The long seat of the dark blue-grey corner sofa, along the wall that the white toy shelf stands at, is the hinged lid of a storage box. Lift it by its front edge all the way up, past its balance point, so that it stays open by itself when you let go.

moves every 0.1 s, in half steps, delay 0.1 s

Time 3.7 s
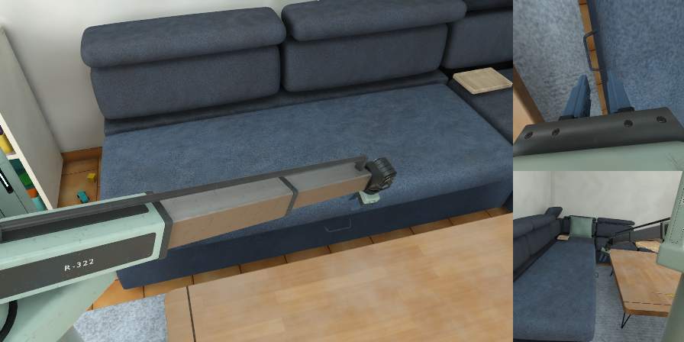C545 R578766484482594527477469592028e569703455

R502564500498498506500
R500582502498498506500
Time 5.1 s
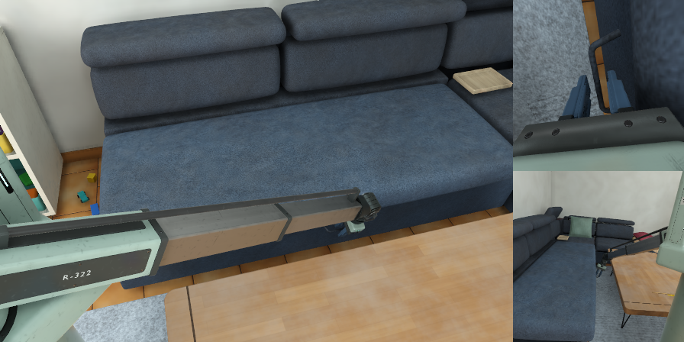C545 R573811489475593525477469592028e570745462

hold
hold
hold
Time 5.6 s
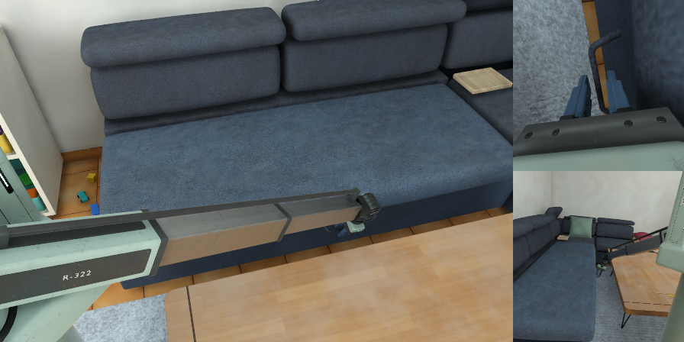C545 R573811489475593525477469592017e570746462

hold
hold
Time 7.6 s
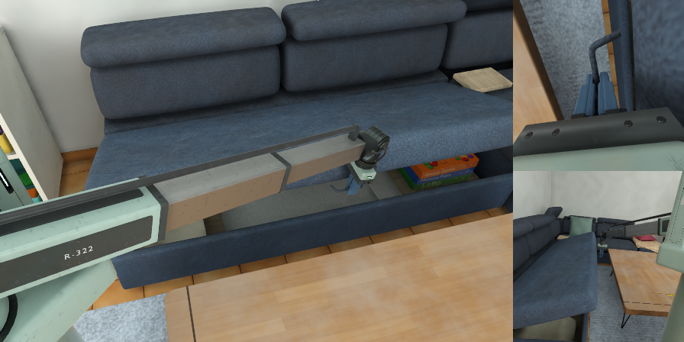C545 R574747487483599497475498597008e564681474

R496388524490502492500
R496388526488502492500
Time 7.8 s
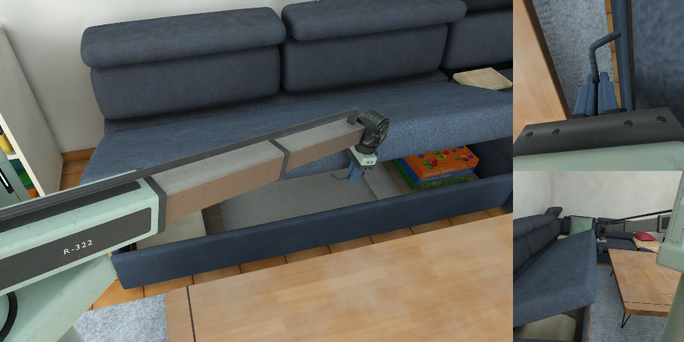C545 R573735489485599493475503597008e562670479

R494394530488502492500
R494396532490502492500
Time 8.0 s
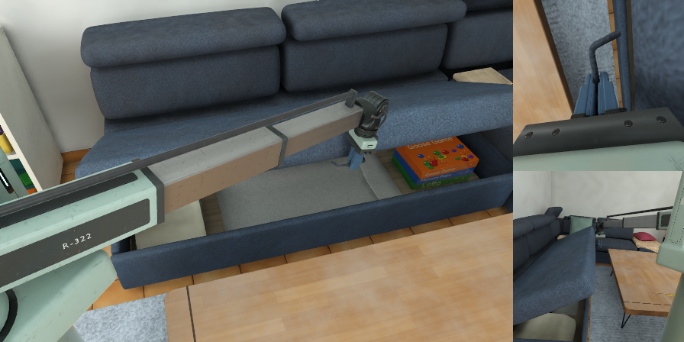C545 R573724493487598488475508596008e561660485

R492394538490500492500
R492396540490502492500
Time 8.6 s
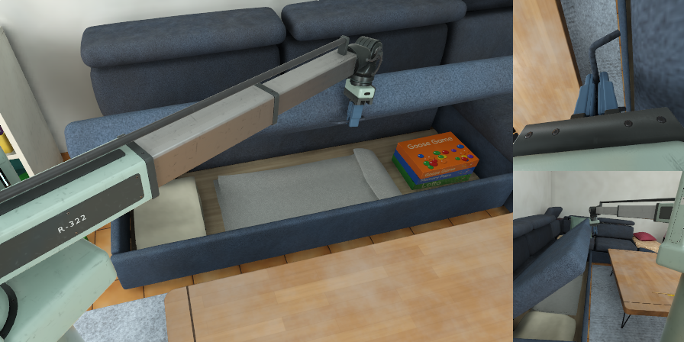C545 R569691507493596474475523594008e555632506

R488410554490500492500
R490418552490500492500
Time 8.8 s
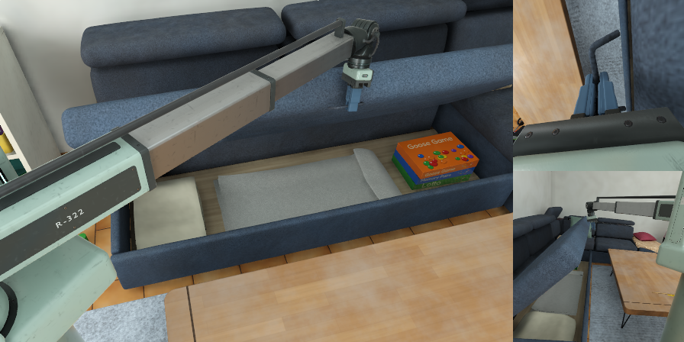C545 R568681513495595470476528593008e553624514

R490432544492500494500
R492444536492500494500
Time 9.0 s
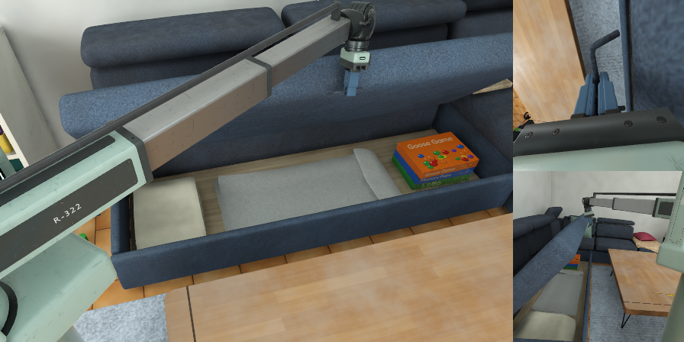C545 R567675517496594467476531592008e552620517

R494456528494500494500
R496468520496500496500
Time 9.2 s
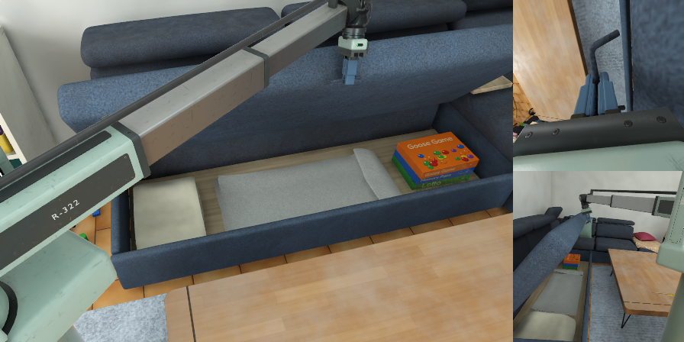C545 R565667523498593464476535591008e550613526

R498478512496500496500
R498484506
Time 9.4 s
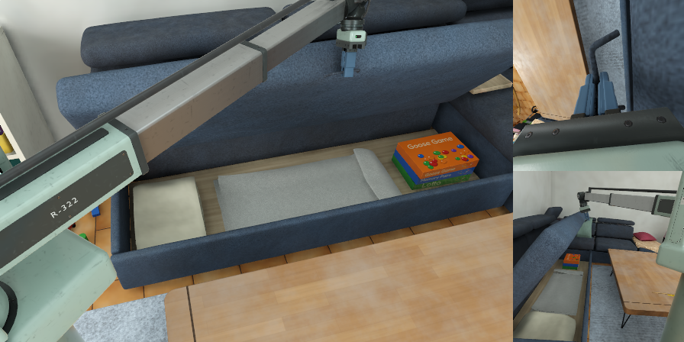C545 R565665525498593463476536590008e550612527

R500492500
hold
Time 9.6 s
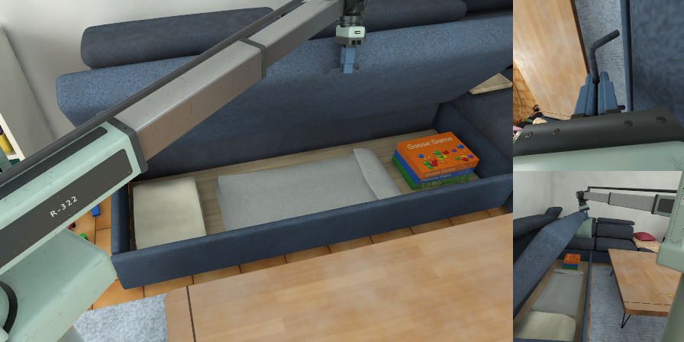C545 R564663527498592462477537590008e549611529

hold
R502504494500500496520
R502502494
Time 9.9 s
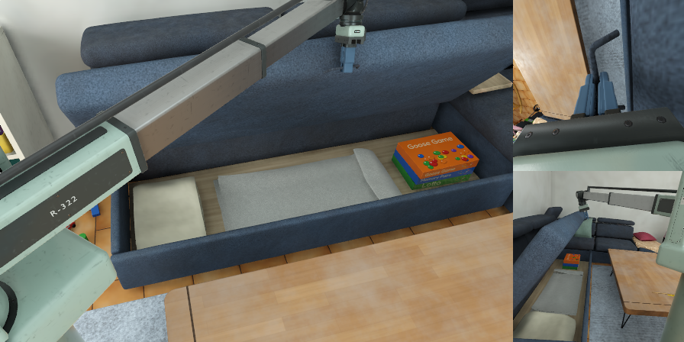C545 R564663527498592462477537590008e549611529

hold
R502498496
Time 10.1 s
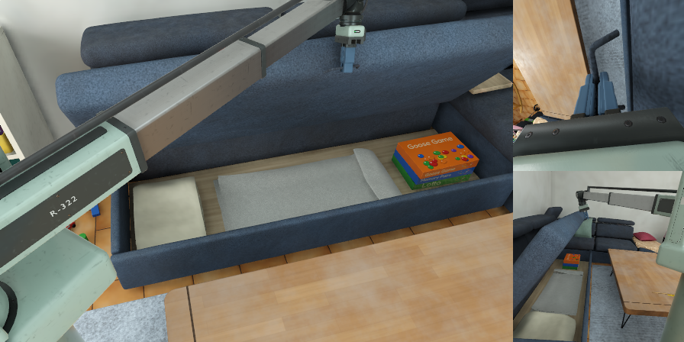C545 R564663527499592462477537590008e549611529

R502492500
R500486508504500498500
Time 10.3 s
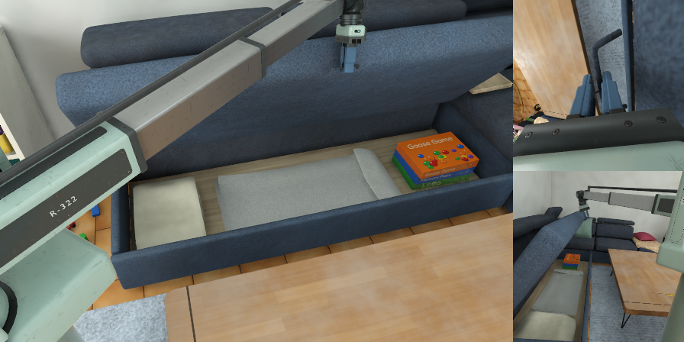C545 R565662526499592462477537590025e549610529

R500472514508500500500
R502456516512500500540
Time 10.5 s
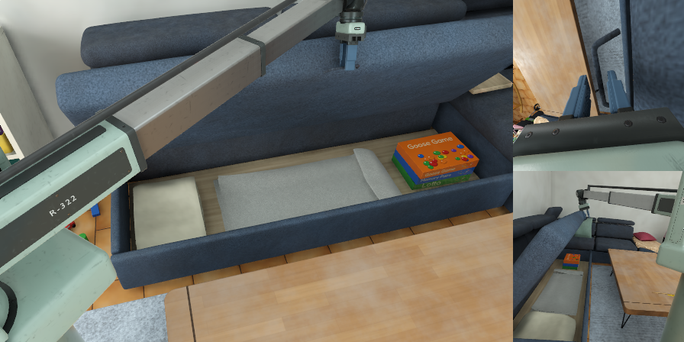C545 R564659527499594465477534591028e549606529

R504442508518498500540
R504434492524498500540
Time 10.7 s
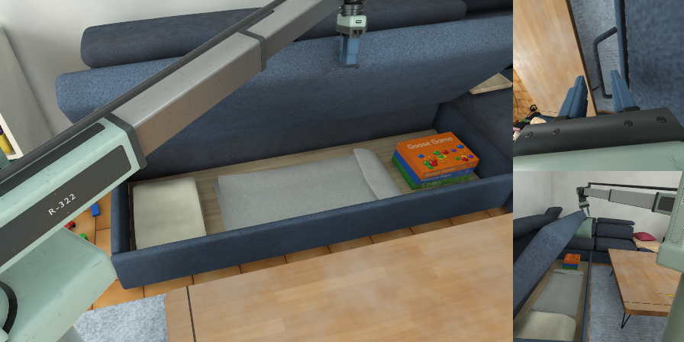C545 R565654529500595469477531592041e549604528

R504448460526498500540
R503466428528500500540
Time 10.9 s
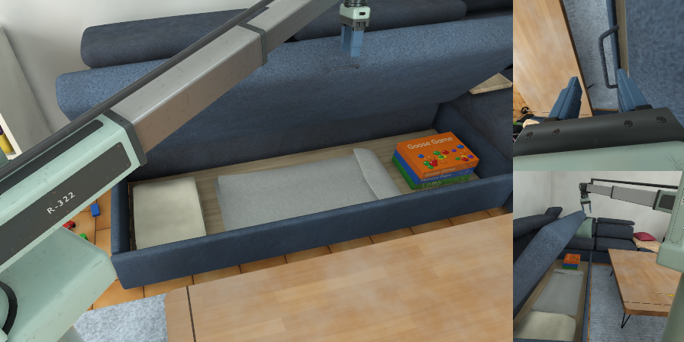C545 R565646525500598480476519595063e549593518

R499486410524500498500
R495500408520498498500
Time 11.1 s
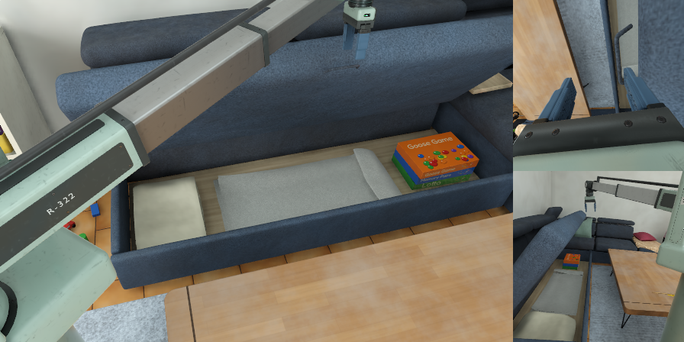C545 R565644516500599489476510597081e548590504

R497506416516498500500
R495506428512500500500
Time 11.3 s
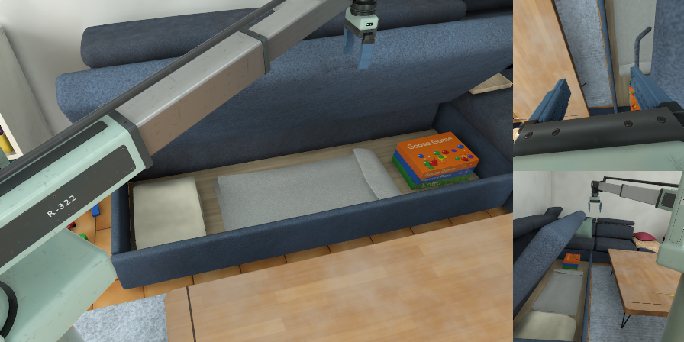C545 R565645506500600496475504597094e547591491

R494506446508500500500
R496504462504500500500
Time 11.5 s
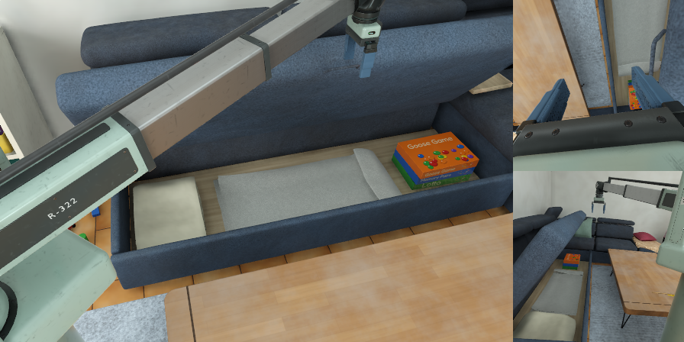C545 R564645501500600499476501597094e546591487

R500502482
R500500494
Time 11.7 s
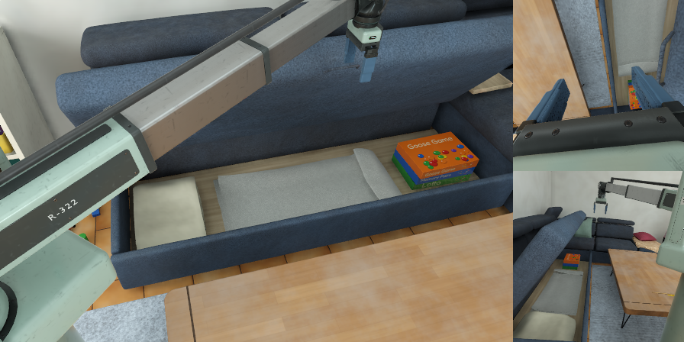C545 R564646497500600500476500597094e546592481

R500500500
hold
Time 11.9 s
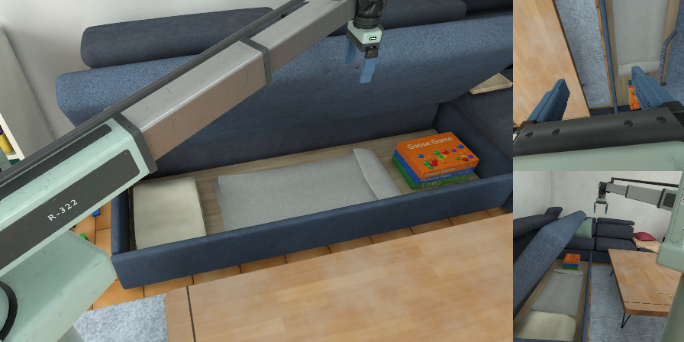C545 R564646497500600500476500597094e546592481

hold
hold
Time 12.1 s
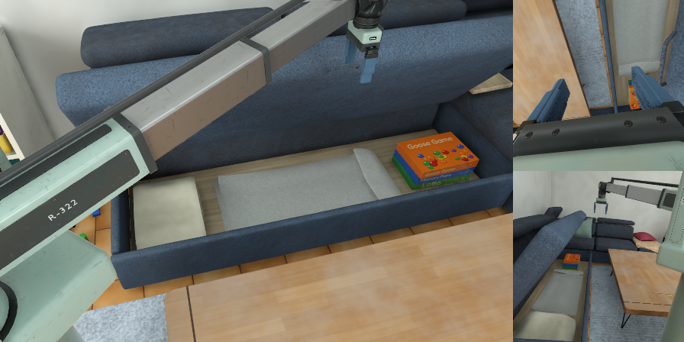C545 R564646497500600500476500597094e546592481

hold
hold
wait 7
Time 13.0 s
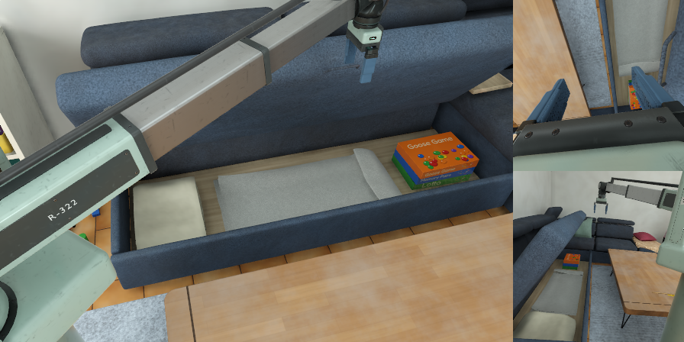C545 R564646497500600500476500597094e546592481

hold
hold
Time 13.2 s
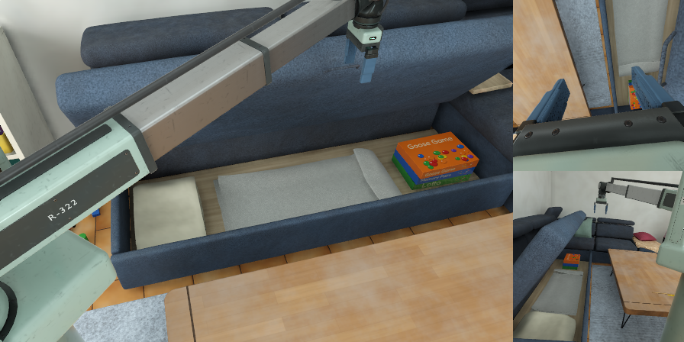C545 R564646497500600500476500597094e546592481

done
